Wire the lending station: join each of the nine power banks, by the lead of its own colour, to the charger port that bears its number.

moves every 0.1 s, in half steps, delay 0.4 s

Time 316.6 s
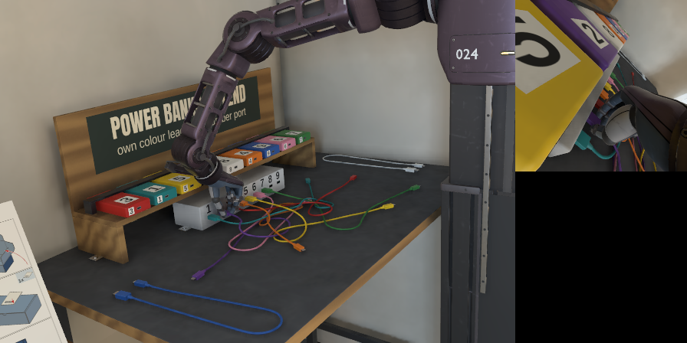C517 R473617551503600504561495579006t513530604i515552606m503545603r492534551l482533545e496521538

R485500510
hold
Ri498476490m498485492r500501499
hold
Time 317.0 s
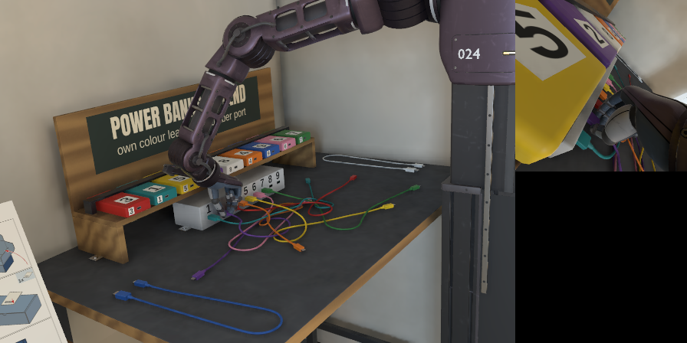C517 R473617551506600506561491578006t513530604i518552606m505546603r492535549l482535544e495522536

R490498503502500502500
R488500504506500499500t505535480i498475489m498484491
R486500504506498497500
R487500506500498502500
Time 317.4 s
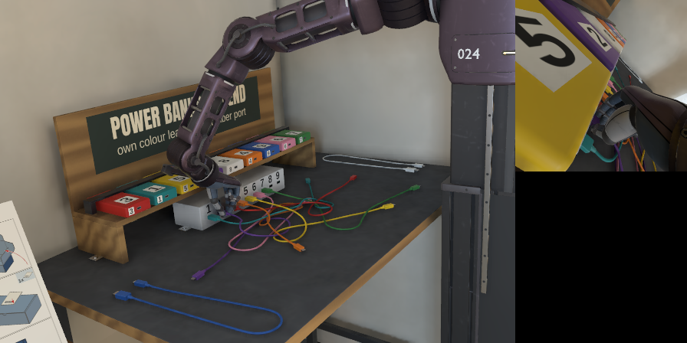C517 R473617552506600506562491578006t513531603i518552606m506546604r492536547l482535543e495523536

R487500508493498509500
hold
R485500506500500502500
R485500506
